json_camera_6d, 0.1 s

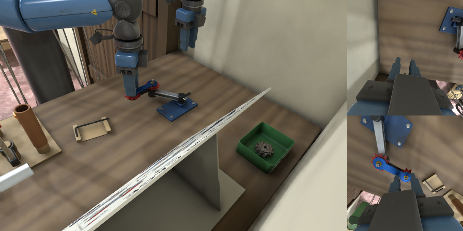R -119 -80 628, -6 73 68, -7 68 -73, 30. L 50 -249 773, -6 73 68, -73 44 -53, 26. Base. Camera 1276, 6 -73 -68
{"right": {"position": [-0.119, -0.080, 0.628], "rotation": [0.995, 0.095, -0.009, -0.071, 0.675, -0.734], "gripper": 0.030}, "left": {"position": [0.050, -0.249, 0.773], "rotation": [0.686, 0.525, -0.504, -0.725, 0.437, -0.532], "gripper": 0.026}, "base": [0.000, 0.000, 0.000]}

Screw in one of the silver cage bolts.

{"right": {"position": [-0.119, -0.080, 0.628], "rotation": [0.905, -0.244, 0.348, 0.420, 0.637, -0.646], "gripper": 0.030}, "left": {"position": [0.050, -0.249, 0.773], "rotation": [0.686, 0.525, -0.504, -0.725, 0.437, -0.532], "gripper": 0.026}, "base": [0.000, 0.000, 0.000]}
